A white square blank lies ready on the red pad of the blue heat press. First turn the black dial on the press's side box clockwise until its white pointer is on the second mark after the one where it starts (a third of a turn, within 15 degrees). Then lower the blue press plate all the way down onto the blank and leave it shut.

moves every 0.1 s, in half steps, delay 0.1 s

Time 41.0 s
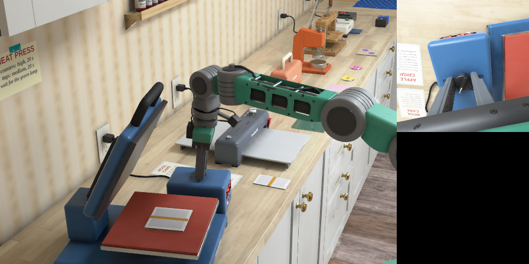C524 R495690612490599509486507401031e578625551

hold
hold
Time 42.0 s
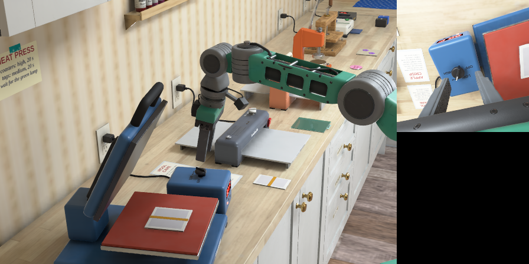C524 R498671606481598511467504406047e585613547

R502390439486568540500
R496390434482570541500
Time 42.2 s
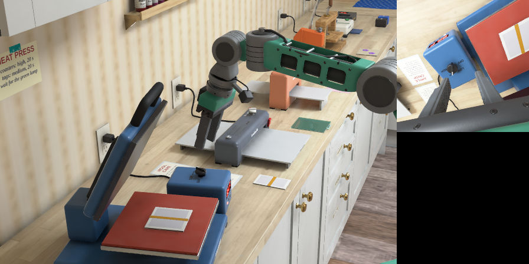C524 R499660600472595513446495416047e593605541

R491392432479566538500
R484392433475566536500
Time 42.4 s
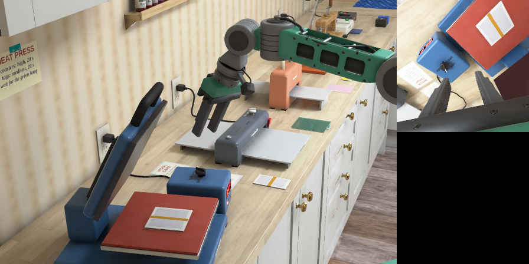C524 R498652595464592515433486427047e601598535

R479392432471562534500
R473394432468560534500
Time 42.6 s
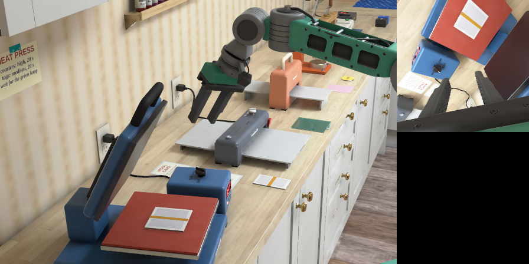C524 R497639587455588517419468450047e606595530

R466398430465558533500
R458400429463556530500
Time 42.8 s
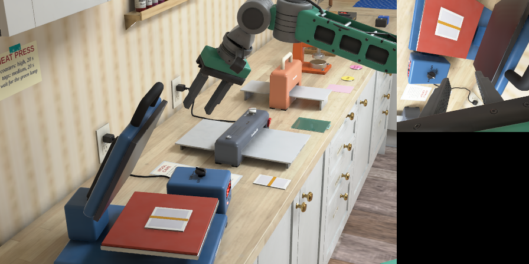C524 R494628580449584518416454471047e609592527

R447408432463552527500
R432428439468544521500
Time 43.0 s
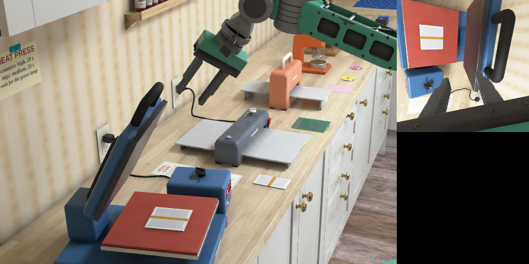C524 R490618573444581518418444494047e609591525

R417460452477530513500
R416494470488514507500
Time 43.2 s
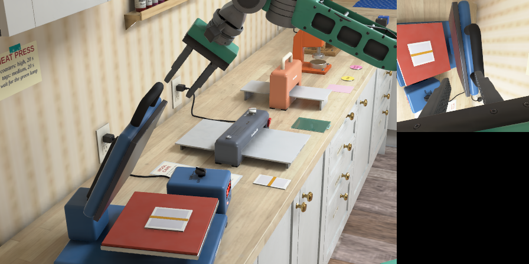C524 R483611567441579518422439512047e605592525

R430524490495504504500
R451536503
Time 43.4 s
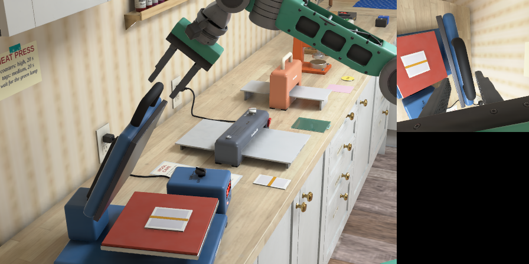C524 R474612564441579517423438517047e597595526

R468532508
R477526506501500502500
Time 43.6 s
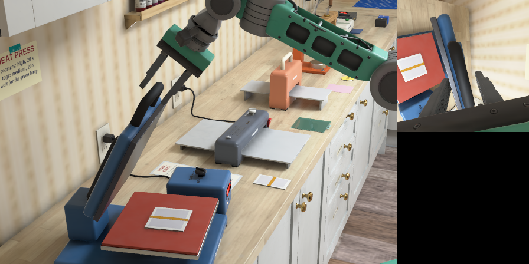C524 R470615565440578517423438517047e593597527

hold
hold
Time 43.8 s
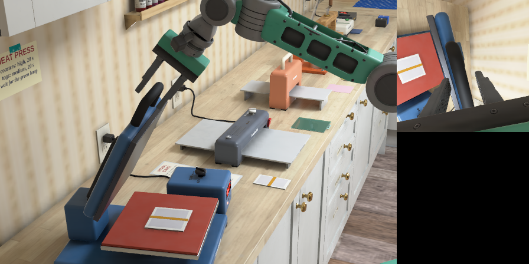C524 R469617565440578517423438517047e592598527

hold
hold
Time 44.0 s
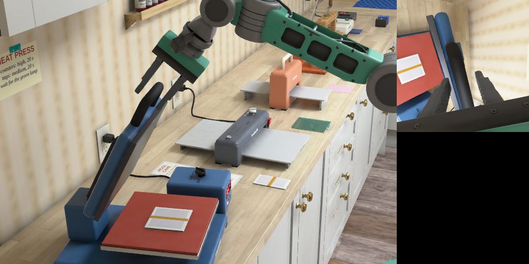C524 R468618565440578517424438517047e592598527

R498504501500500500474
R497508503500500500469
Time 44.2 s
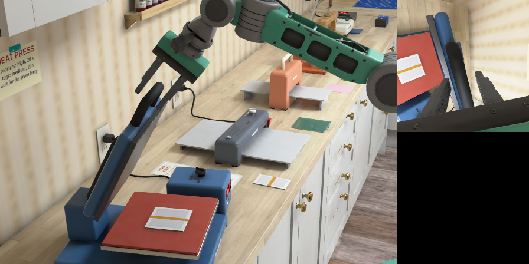C524 R468618565440578517424438517047e592598527

hold
hold
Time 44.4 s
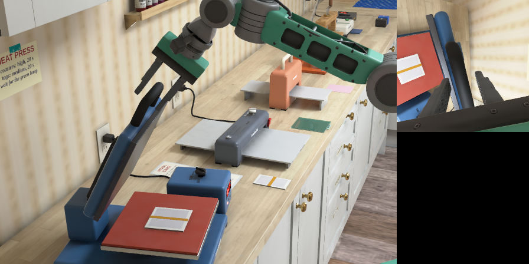C524 R468619565440578517424438517045e592598527

hold
hold
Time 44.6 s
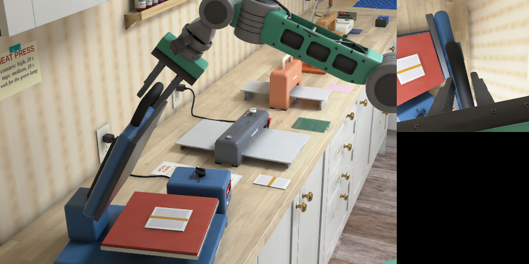C524 R468619566440578517424438517027e592598527

hold
R502502499
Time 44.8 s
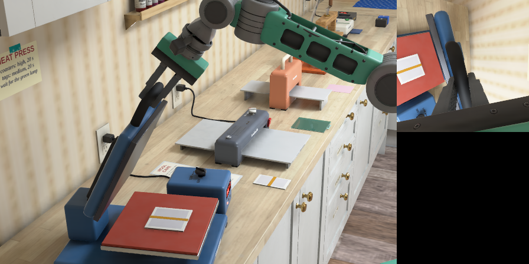C524 R468619566440578517424438517022e592598527

R517510496
R536522491499500498490
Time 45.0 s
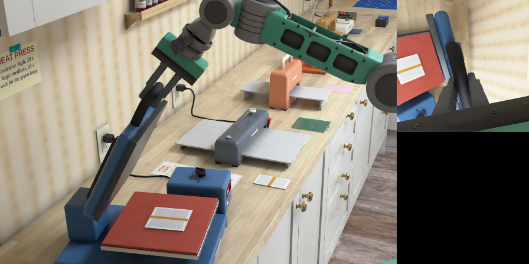C524 R468619565440578517424437517022e592598527

R561540486498500494500
R574554484498500491500
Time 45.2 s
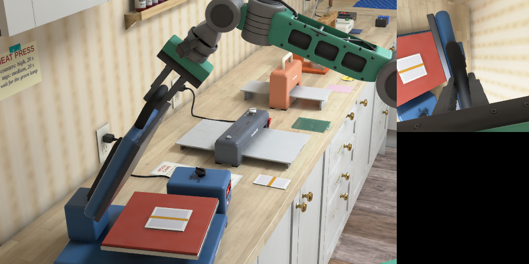C524 R472621565439578517424437517022e596596526

R580566481498500491500
R585578480497500490500
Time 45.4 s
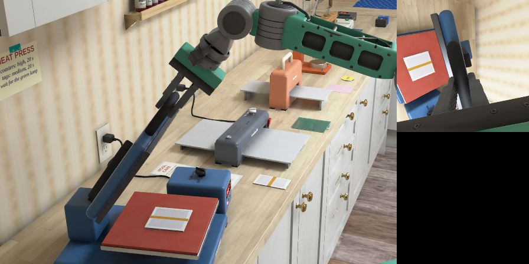C524 R479626563441579517423438517021e603593523

R583586482497500490500
R576592482496500488500
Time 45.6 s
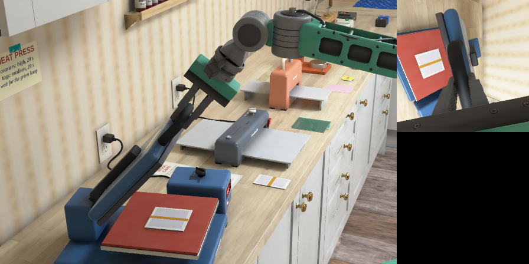C524 R487633561441579517422439517022e612591521

R571596483496500488504
R567600484496500488492
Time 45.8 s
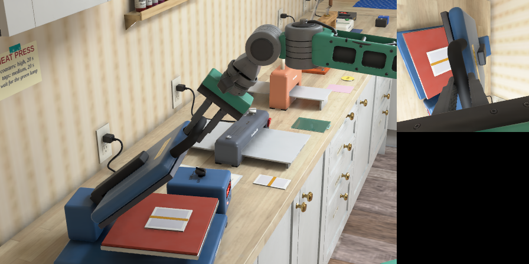C524 R494641560443580516421441517021e619590518

R558604486496500488491
R552606488496500488500
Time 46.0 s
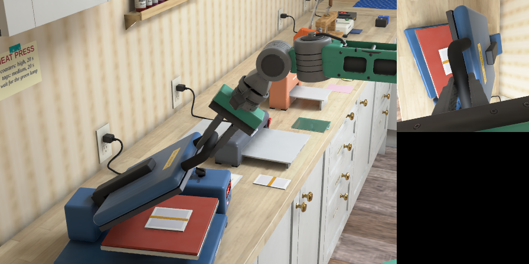C524 R500650558445582516420443517021e624590516

R545608489495500491500
R539610491494500489500
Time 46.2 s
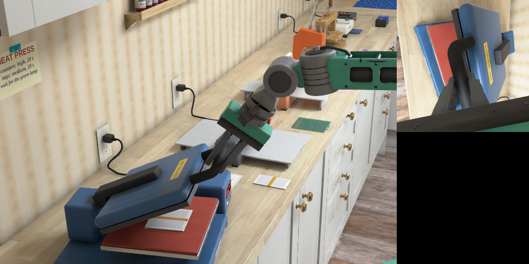C524 R505660557447583515418445517022e627590515

R532608492495500491500
R525600495497502490500
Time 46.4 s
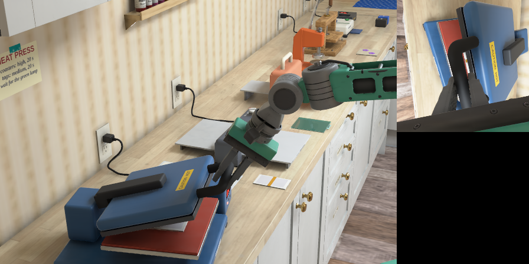C524 R508670556449585514417447517022e628591515

R517588496497502493500
R513572497497500493500
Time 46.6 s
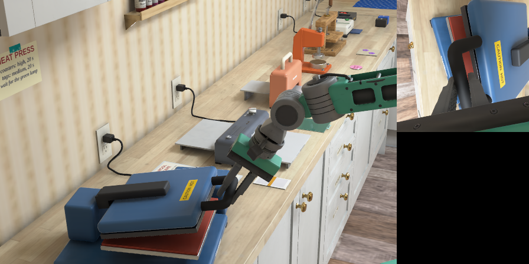C524 R510679556450585514416448518022e628592515

R509558498495500494500
R507548499
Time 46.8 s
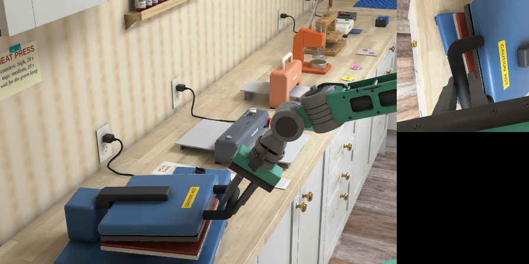C524 R511685556451586514416449518022e626592516

R504538499496502495500
R504528499
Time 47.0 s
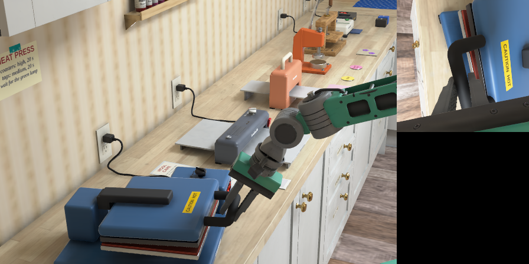C524 R512691556453587513415451518022e624593517

R502504499498502501500
hold
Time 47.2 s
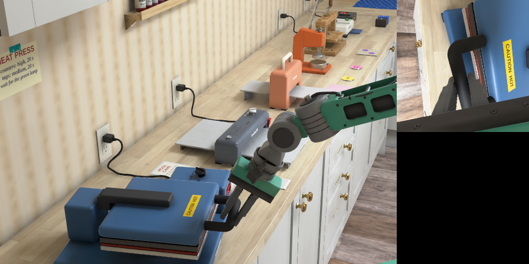C524 R512692556454588512414452518022e622593517

hold
R503504500500502500512
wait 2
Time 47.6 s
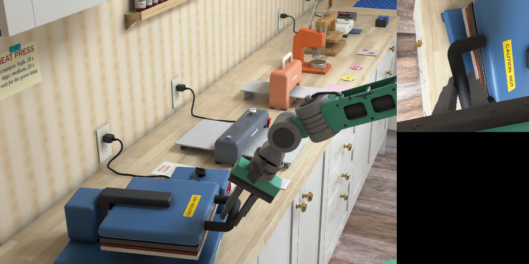C524 R512692556454588512414452518022e622593517

hold
hold
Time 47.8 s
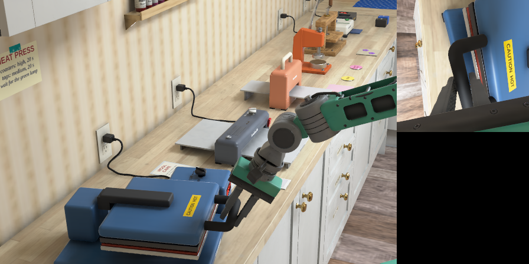C524 R512693555454588512414452519029e622593517

hold
R500494500500500500512
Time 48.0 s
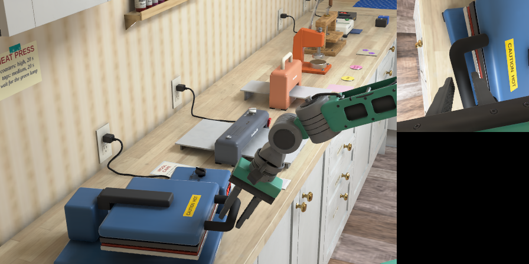C524 R512693556454588513414452519034e622593517

R510472497
R523442494500500500540
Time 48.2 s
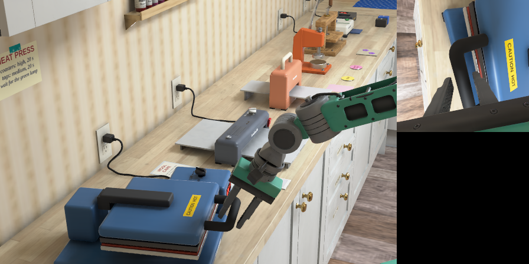C524 R512692556454588513414452519043e623593517

R532412492498500501540
R534398491500500500540
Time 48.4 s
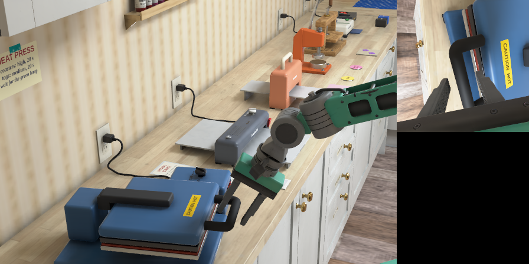C524 R514687555454588513414452519055e626592516

R526400491500500500540
R518416493499500498537
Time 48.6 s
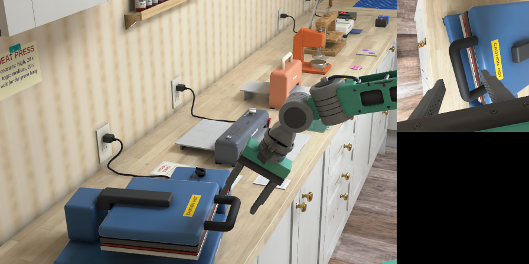C524 R518677554453587513415451519073e633591513

R510448497499500498500
hold
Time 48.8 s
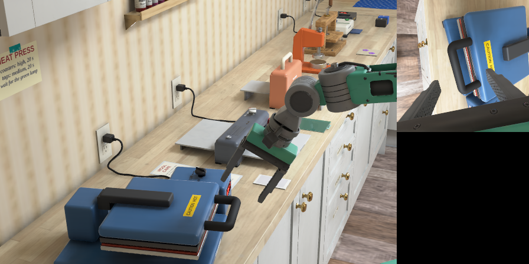C524 R520669553453587513415451519091e637591512

hold
hold
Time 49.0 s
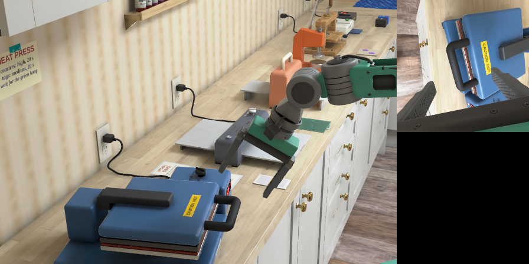C524 R520666553453588513415452519109e637590511

hold
hold
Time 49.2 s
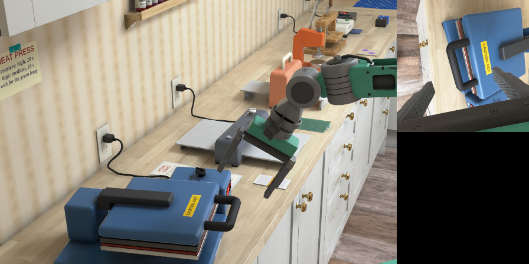C524 R520666553453588512414452519110e637590511

hold
hold
hold
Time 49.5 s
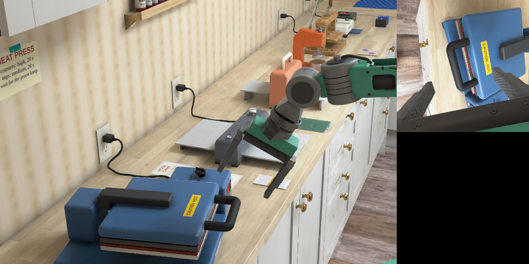C524 R520666553454588512414452519110e637590511

hold
hold
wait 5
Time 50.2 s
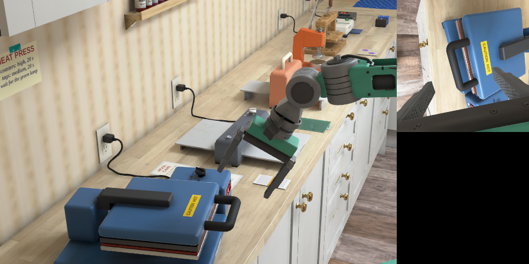C524 R520666553454588512414452519110e637590511

hold
hold
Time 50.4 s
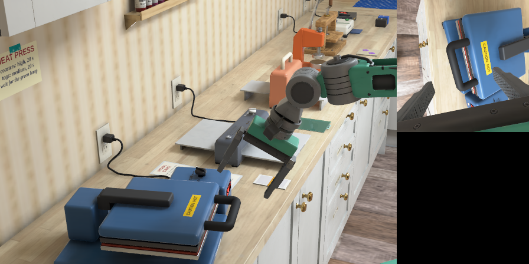C524 R520666553454588512414452519110e637590511

done
